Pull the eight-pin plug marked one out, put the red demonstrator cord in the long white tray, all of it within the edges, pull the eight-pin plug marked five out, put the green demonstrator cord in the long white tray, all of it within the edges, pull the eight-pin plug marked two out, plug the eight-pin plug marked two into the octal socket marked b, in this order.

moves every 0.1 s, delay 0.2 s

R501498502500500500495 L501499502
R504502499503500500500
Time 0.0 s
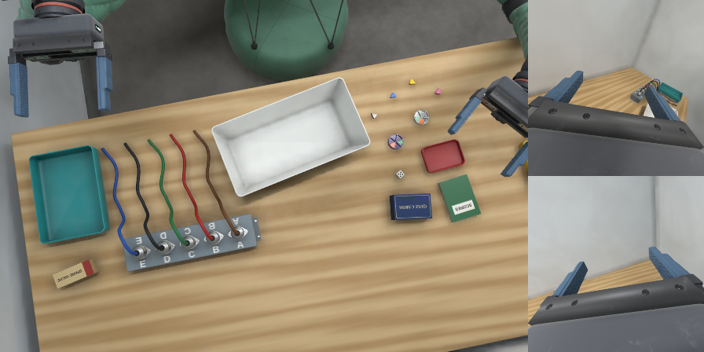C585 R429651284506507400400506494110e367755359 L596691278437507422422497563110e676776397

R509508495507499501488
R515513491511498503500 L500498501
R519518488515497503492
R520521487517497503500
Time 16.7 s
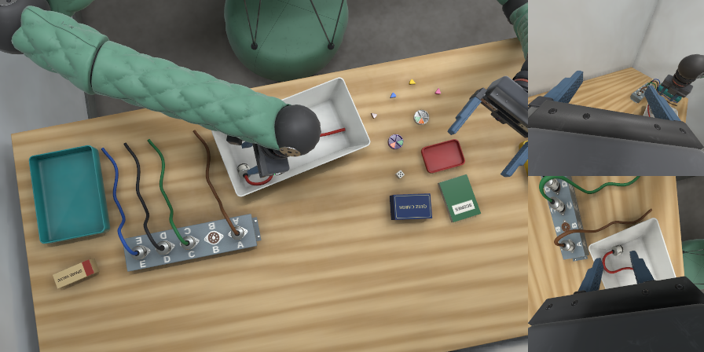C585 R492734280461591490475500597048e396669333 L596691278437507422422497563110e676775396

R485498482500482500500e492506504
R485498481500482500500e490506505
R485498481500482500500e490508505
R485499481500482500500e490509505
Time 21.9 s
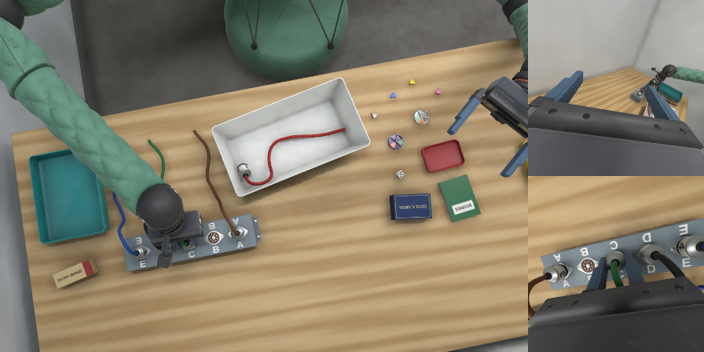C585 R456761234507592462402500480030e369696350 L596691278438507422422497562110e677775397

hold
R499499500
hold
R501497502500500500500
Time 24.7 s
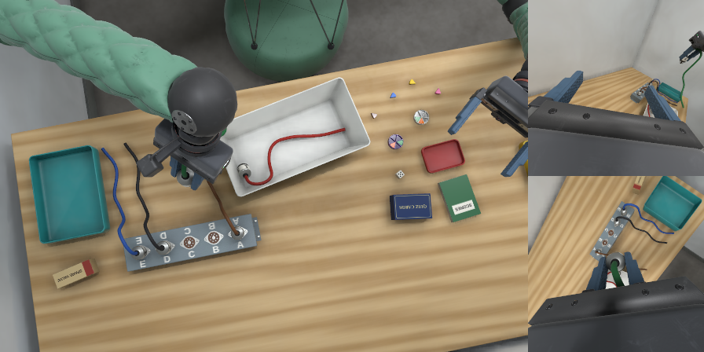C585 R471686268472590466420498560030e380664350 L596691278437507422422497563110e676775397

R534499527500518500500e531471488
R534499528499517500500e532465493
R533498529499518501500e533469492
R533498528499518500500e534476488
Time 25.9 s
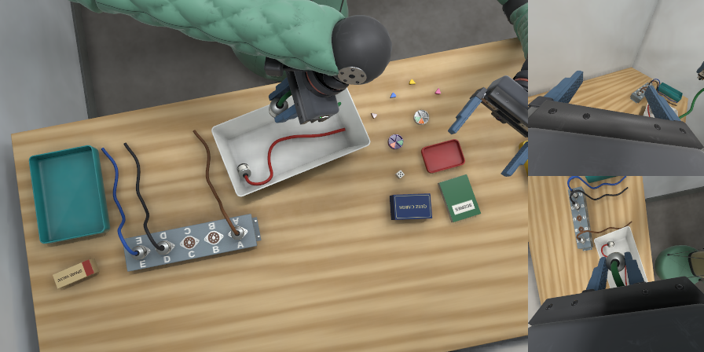C585 R507686297454588489475499597030e412633345 L596691278437507422422497563110e676775396

R500498502
hold
hold
hold
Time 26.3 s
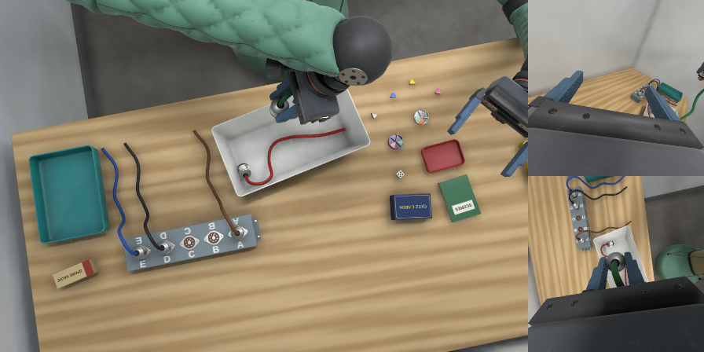C585 R506686297454588489475499597030e412633345 L596691278437507422422497563110e676775397

R500500501
R500509501
R500520501
R498533501
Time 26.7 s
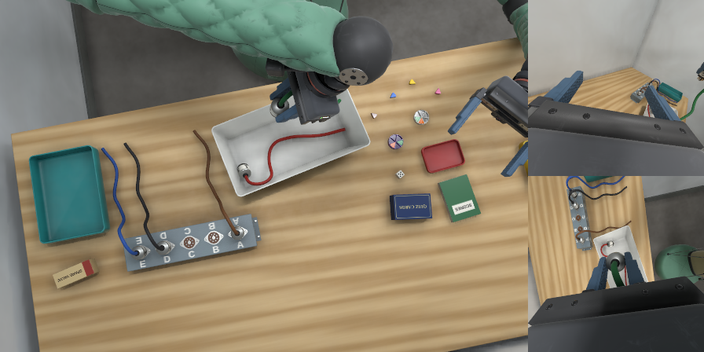C585 R506688297454588489475499597030e412633345 L596691278437507422422497563110e676775396

R497544501e502516485
R497550500e503517484
R497550500e503519483
R493549499e500522484
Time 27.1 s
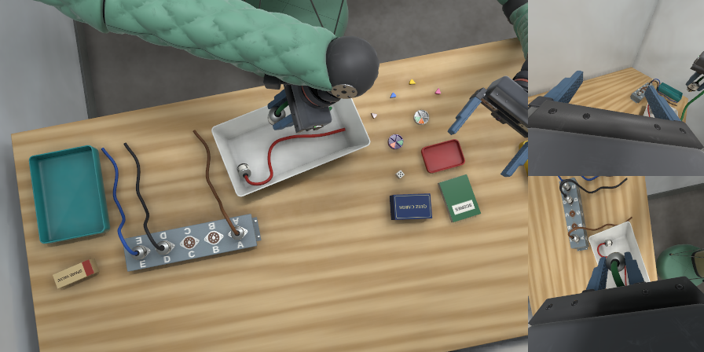C585 R505706296454588489475499597030e411639340 L596691278437507422422497563110e676775396

R486548498501500500500e497524485
R479545495503500501500e492526487
R474544494504500501500e491526489
R474543494505500502500e493525490
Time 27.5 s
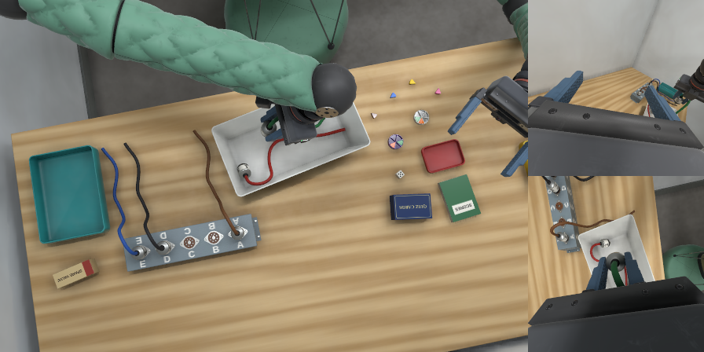C585 R500728294453588491475497597030e407649336 L596691278437507422422497563110e676775397

R478541496505500503500e498523488
R483543498504500504500e504520486
R488541500503500504500
R492535501503500503500
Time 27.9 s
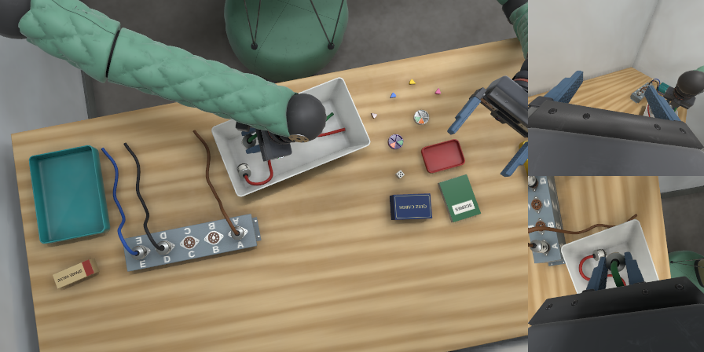C585 R490747292450586497475489596030e404658333 L596691278437507422422497562110e676775397

R495527501502500502500e504522486
R497524501e501528486
R498523502e502524488
R500520501
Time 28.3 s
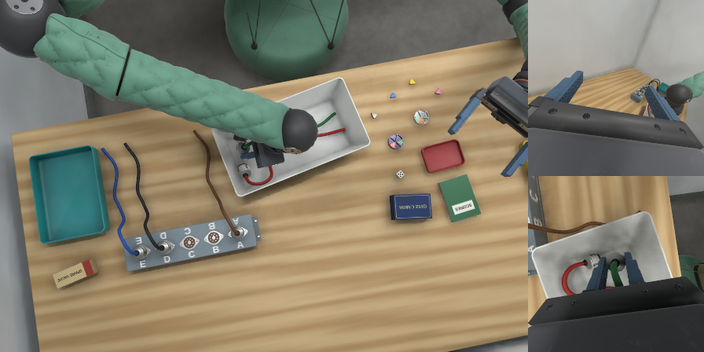C585 R487761292447585500476485596030e404667328 L596691278437507422422497563110e676775396

R501516501
R501509502
R500502502
hold
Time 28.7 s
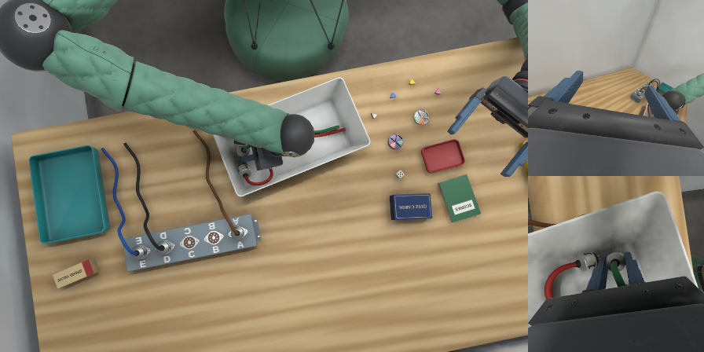C585 R487769292447585500476485596030e405671326 L596691278437507422422497563110e676775397

hold
R501499501500500500518
R501499501
hold
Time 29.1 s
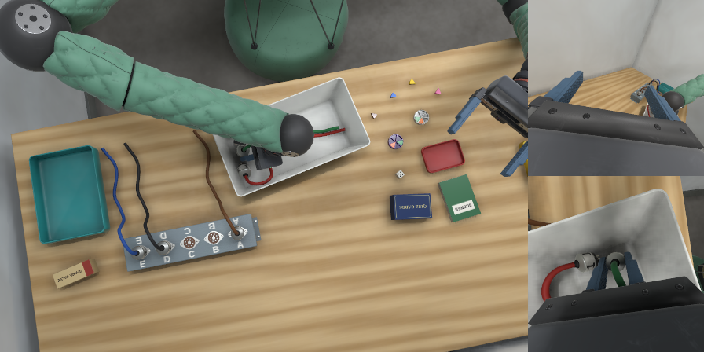C585 R487769292447585500476485596030e405671326 L596691278437507422422497563110e676775397

hold
R500497501
R502488502
R504477503
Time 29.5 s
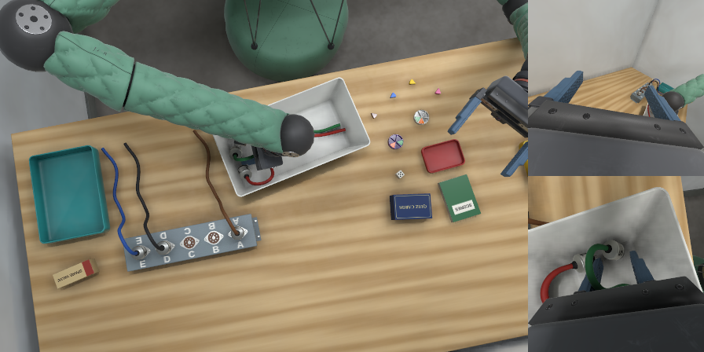C585 R487769292447585500476485596048e405671326 L596691278437507422422497563110e676775396

R507464504
R508454504e506482504
R508450503e506478506
R506451501499499499500
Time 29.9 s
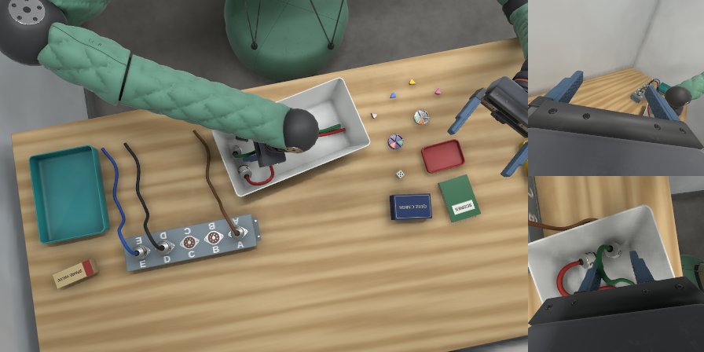C585 R489755293447585500476485596048e404666329 L596691278437507422422497563110e676775397

R503459495496497494500
R500468490493495490500
R497478491493495490500
R497484493495496493500
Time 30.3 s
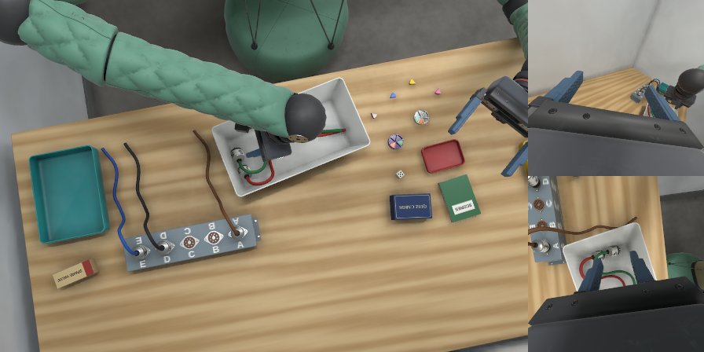C585 R490739291453588495472491596048e401661333 L596691278437507422422497563110e676775396

R499491496497498496500
hold
hold
hold
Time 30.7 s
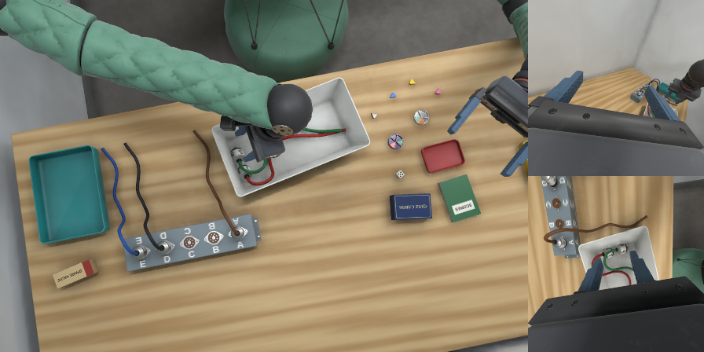C585 R490734288462591487467500594048e393663338 L596691278437507422422497562110e676775397

L500498502
hold
hold
hold
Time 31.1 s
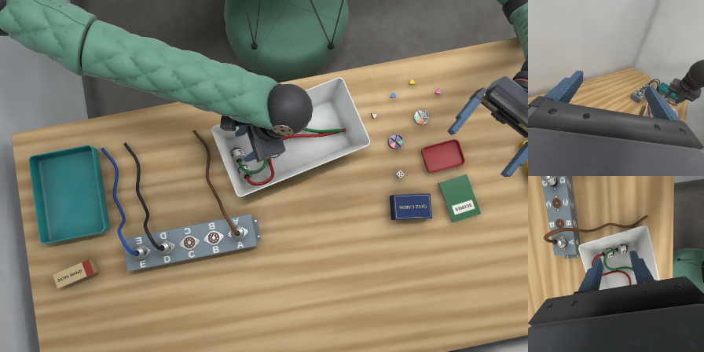C585 R489734288461591487467500594048e393663338 L596691278437507422422497563110e676775396

hold
R495499494500495500500
R488499487501490499500e494506502
R483498482502486499500
R480497478501483499500
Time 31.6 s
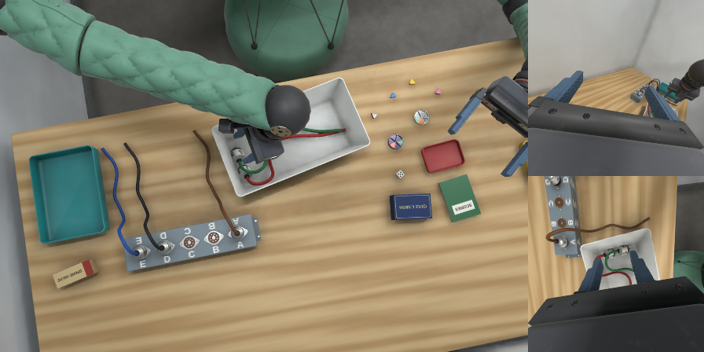C585 R487735285463592485461499592048e391664339 L596691278437507422422497563110e676775397

R480498477501482499500
R480498477502483499500
R481498477502483499500
R481498477501483499500e487522503
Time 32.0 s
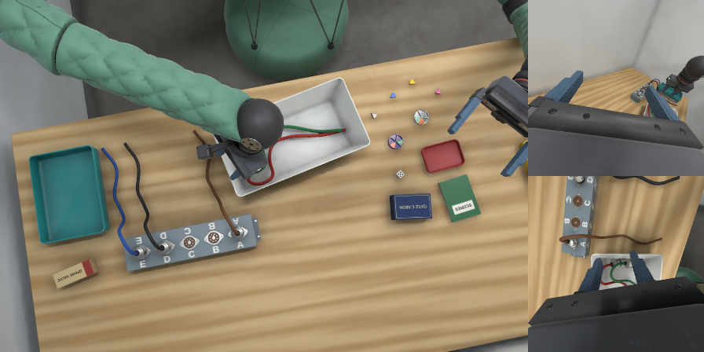C585 R478734275469593479439497579048e383671343 L596691278437507422422497563110e676775397

R480498477501483499500e488523503
R480498477501483499497
R480498477501483499500
R481497478501483499500
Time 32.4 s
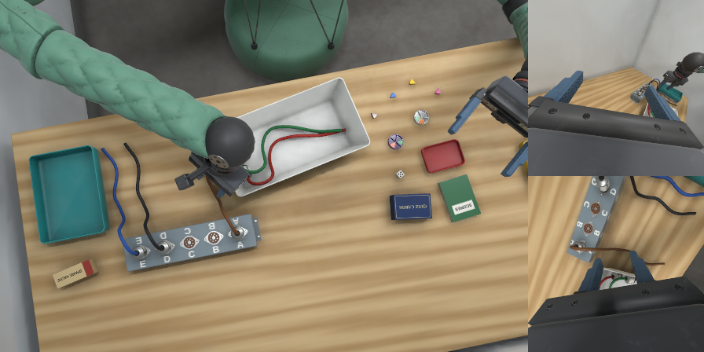C585 R470734264477594474420497560048e376679347 L596691278437507422422497563110e676776397

R481497478501483499500
R481498478501483499500
R480498478501482499500e497505502
R481498478501483499500
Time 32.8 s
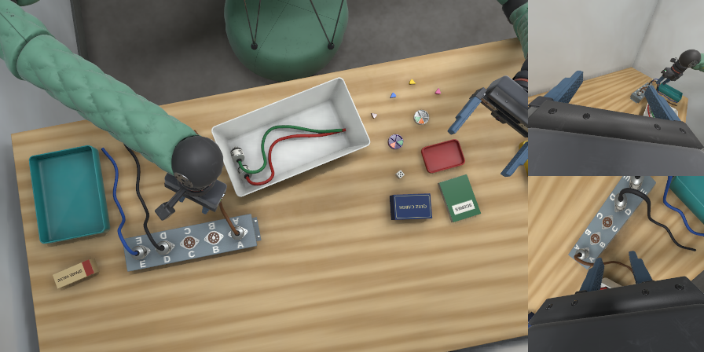C585 R461734254486595472407497538045e371684350 L596691278437507422422497563110e677776397

R480497478501483499500
R480498478502483499500
R480498478502482499500
R482498479501483499500
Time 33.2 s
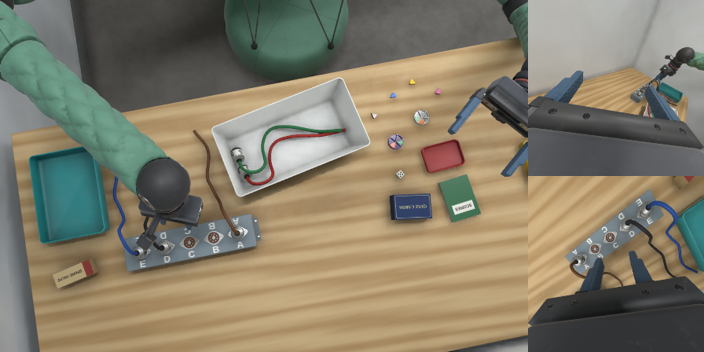C585 R452734244495596472401498513045e369687352 L596691278437507422422497563110e677776397

R484500482501483499500
R485505484501483499500e505501493
R487513486500487500500e505501493
R490520489500493500500
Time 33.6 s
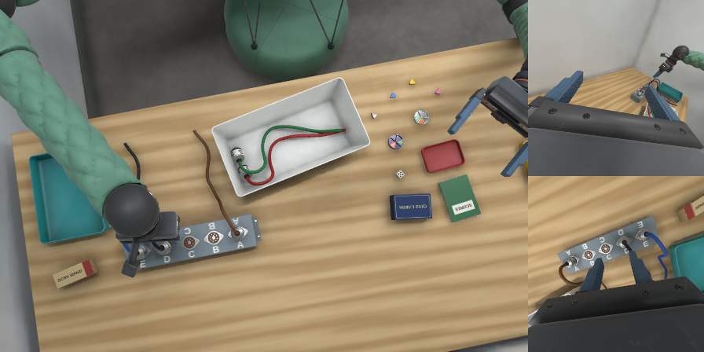C585 R444736235503597474401500486045e368689352 L596691278437507422422497563110e677776397

R493529494500497500500
R497535498
R500532501
R501526502
